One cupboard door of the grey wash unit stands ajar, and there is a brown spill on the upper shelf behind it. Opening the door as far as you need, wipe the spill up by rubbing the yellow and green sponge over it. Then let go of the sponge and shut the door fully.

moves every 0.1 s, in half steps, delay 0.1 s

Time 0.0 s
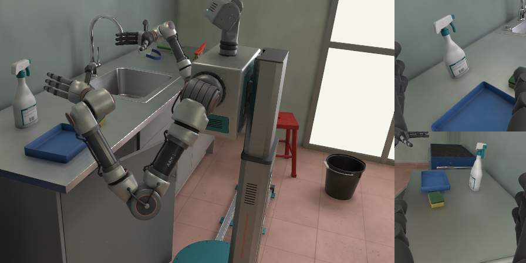C525 R426615731448507415415485551126t500425645i523574647m500574647r477574647e511665742 L399618574439507579575535556126t500576645i523426647m500426647r477426647e470687511

hold
R502500499 L503502490499496496500
R509500497 L506506475498488491500
R516500494 L508510461498482487500
R519498493 L510514453497480482500
R521500494 L512514447496476480500
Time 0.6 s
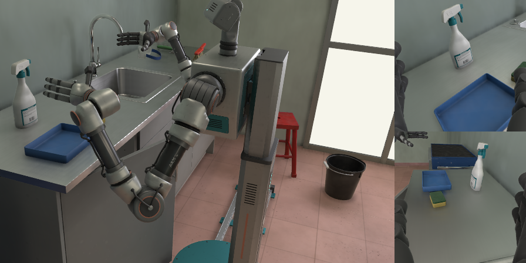C525 R429615730448507415415485551126t500425645i523574647m500574647r477574647e512666742 L400620568432513572572530563126t500576645i523426647m500426647r477426647e473686507

R521500494 L511516443496474480500e517484465
R521500494 L512516441496472478500e514484467
R523500494 L512516441494472477500e511478464
R523500492 L512516441494472477500e509476463
R523500492 L510516440496472478500
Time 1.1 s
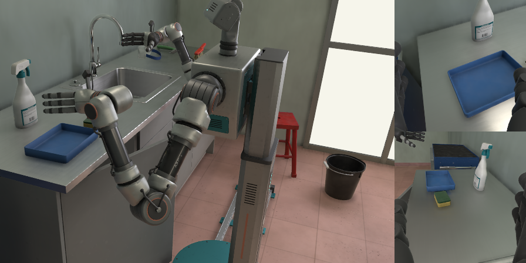C525 R435615728448507415415485551126t500425645i523574647m500574647r477574647e517668742 L403625551421531552559519579126t500576645i523426647m500426647r477426647e477682497

R521500494 L510516440496474478500
R516502494 L510516440494474477500
R514500494 L510516440494472477500
R514500496 L510516440494472477500e515456450
R509500498 L509516442494472477500e521448444
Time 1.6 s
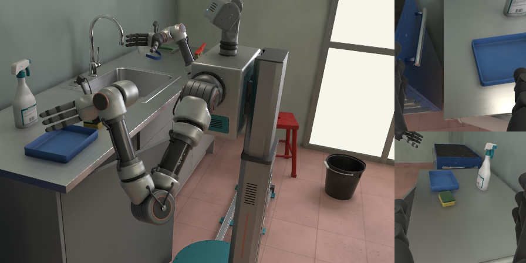C525 R440615727448507415415485551126t500425645i523574647m500574647r477574647e521671742 L406630534418549529540511591126t500576645i523426647m500426647r477426647e480675488

L511516443494472477500e527442444
L510516440496472478500e534436443
L510516440496474478500e535432446
L510516440494474477500e531432451
L507516442494472477500e527432458
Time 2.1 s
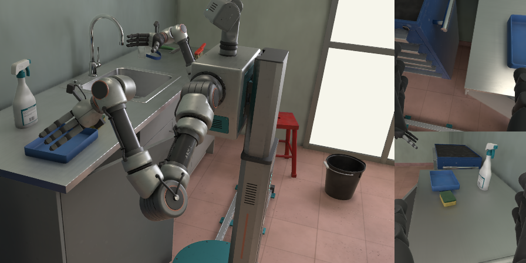C525 R441615727448507415415485551126t500425645i523574647m500574647r477574647e521671742 L409635517426567507517509598126t500576645i523426647m500426647r477426647e488659472

L507516442496472478500e517444470
L510516440496472478500e513450477
L508518440494472477500e516446475
L507516442494474477500e515442477
L508516444496474478500e512450481
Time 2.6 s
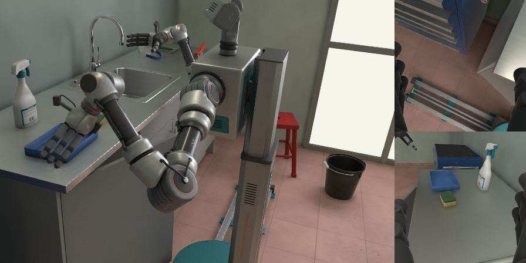C525 R441615727448507415415485551126t500425645i523574647m500574647r477574647e521671742 L412640499443581486493512599126t500576645i523426647m500426647r477426647e494644464

L507514450497476482500e503464490
L504512457496480484500e500474494
L504510466496484486500e502472492
L503506478497490491500e502478492
L500502492
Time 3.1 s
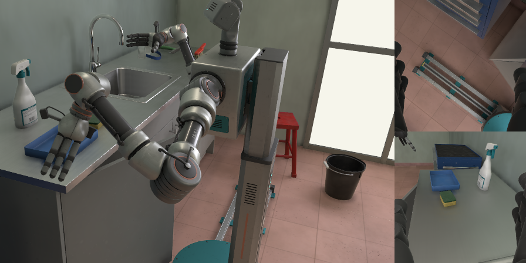C525 R441615727448507415415485551126t500425645i523574647m500574647r477574647e521671742 L414644487461588474477517596126t500576645i523426647m500426647r477426647e496634461

hold
hold
hold
B500498500
B500491500
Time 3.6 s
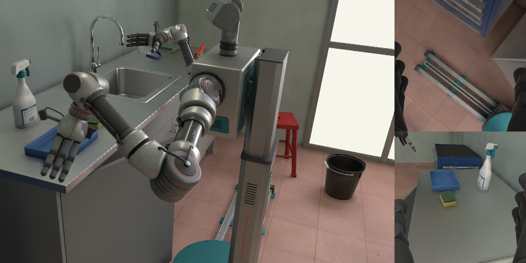C525 R441615727448507415415485551126t500425645i523574647m500574647r477574647e521671742 L414644487461588474476518595126t500576645i523426647m500426647r477426647e496632460

B500483500
B500474500
B500466500
B499458500
L501498502 B499452500
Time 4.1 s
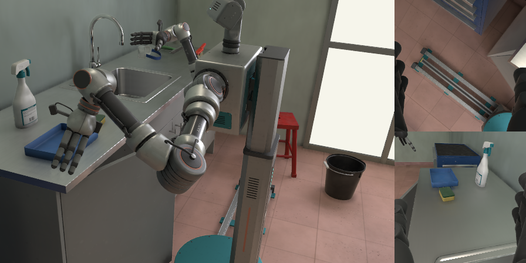C525 R445615739448507415415485551126t500425645i523574647m500574647r477574647e525671752 L418644499461588474476518595126t500576645i523426647m500426647r477426647e499632471

B500446501
B500441501
B499437500
B499435500
B500433500
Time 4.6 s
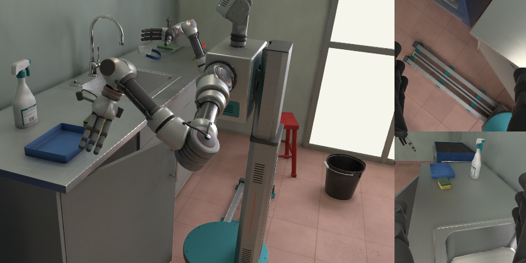C525 R455615769448507415415485551126t500425645i523574647m500574647r477574647e534671781 L428644530461588474476518595126t500576645i523426647m500426647r477426647e509632500

B500432501
B499432501
B499433500
B500436500
B499440500
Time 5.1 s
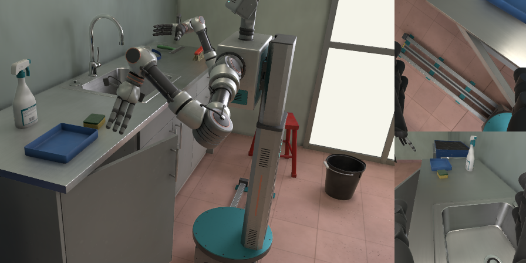C525 R467615805448507415415485551126t500425645i523574647m500574647r477574647e546671817 L440644565461588474476518595126t500576645i523426647m500426647r477426647e521632536

B499444500
B500449501
B499455501
B499462500
B500470500
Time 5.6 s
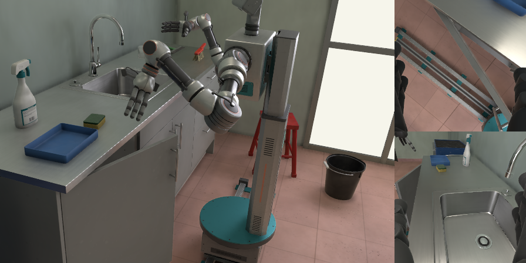C525 R476615833448507415415485550126t500425645i523574647m500574647r477574647e555671846 L450644593461588473476518595126t500576645i523426647m500426647r477426647e531632564

B500479500
B500487500
hold
hold
hold
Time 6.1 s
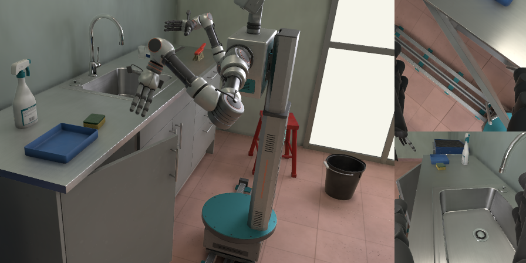C525 R478615840448507415415485550126t500425645i523574647m500574647r477574647e558671856 L452644600461588473476518595126t500576645i523426647m500426647r477426647e535632574

hold
hold
hold
hold
hold
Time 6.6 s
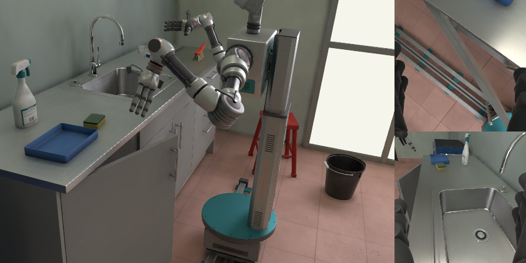C525 R478615840448507415415485550126t500425645i523574647m500574647r477574647e558671856 L452644600461588473476518595126t500576645i523426647m500426647r477426647e534632574

hold
R500508500e500508500 L500508500e500508500
R500524500e500524500 L500522500e500524500
R500538500e500538500 L500538500e500538500
R500548500e502546499 L500550500e502544501
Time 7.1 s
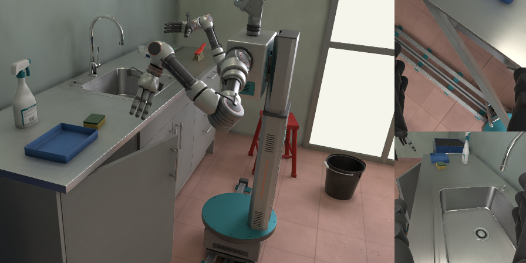C525 R478618840448507415415485550126t500425645i523574647m500574647r477574647e559674856 L452647600461588474476518595126t500576645i523426647m500426647r477426647e535635574

R500552500e503548497 L500554500e504546501
R500546500e501544498 L500546500e502544501
R500540500e500540500 L500540500e500540500
R500540500e500538500 L500538500e498540499
R500540500e500538500 L500538500e500540500
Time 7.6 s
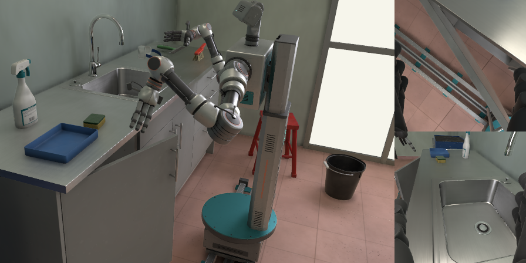C525 R478631840448507415415485550126t500425645i523574647m500574647r477574647e559686855 L452661600461588474476518595126t500576645i523426647m500426647r477426647e535647574

R500538500e500538500 L500538500e500538500
R500532500e497534503 L500532500e498536499
R500520500e494526505 L500520500e494528500
R500506500
hold
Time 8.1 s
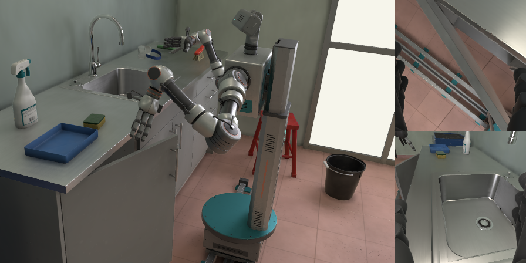C525 R478640840448507415415485550126t500425645i523574647m500574647r477574647e559696856 L452669600461588473476518595126t500576645i523426647m500426647r477426647e535657574

hold
hold
hold
L499536498
L497570495
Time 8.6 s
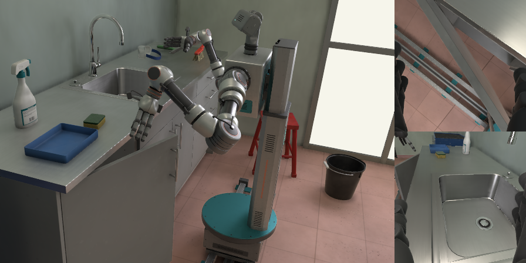C525 R478639840448507415415485550126t500425645i523574647m500574647r477574647e558696856 L452669600461588473476518595126t500576645i523426647m500426647r477426647e534657574

L495586494
L495592494
L498598491
L504596487498502499500e538522505
L527572466495502496500e553520505
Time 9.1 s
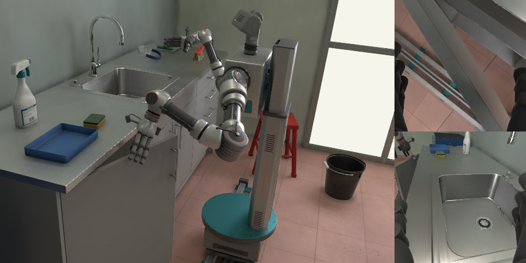C525 R478639840448507415415485550126t500425645i523574647m500574647r477574647e558696856 L451695598462588473476519595126t500576645i523426647m500426647r477426647e543665575

L550544444492502493500e570530511
L565520430490502493500e575546522
L570514419488504490500e579540524
L565504415489506488500e570520519
L559498415489506488500e556524521
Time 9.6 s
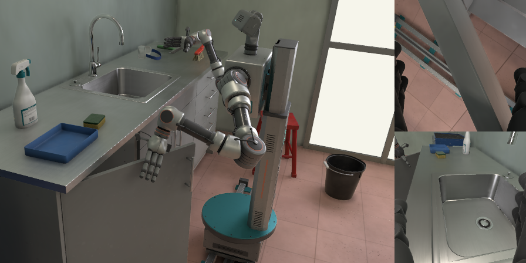C525 R478639840448507415415485550126t500425645i523574647m500574647r477574647e558696856 L466704581468589467480528594126t500576645i523426647m500426647r477426647e561674579

L551498415489506488500e545518518
L540500414489506488500e534502510
L532500416491506489500e520508510
L526500420492506491500e510512509
L520500427494506492500e506502502
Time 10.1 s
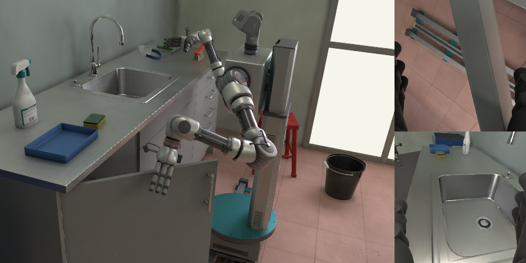C525 R478639840448507415415485550126t500425645i523574647m500574647r477574647e559696856 L479703557475589461490538592126t500576645i523426647m500426647r477426647e572677583

L514500431494504492500
L510500438495504494500e494500498
L508500446495504494500e489514503
L506500454495504494500e489508501
L502500459497504497500
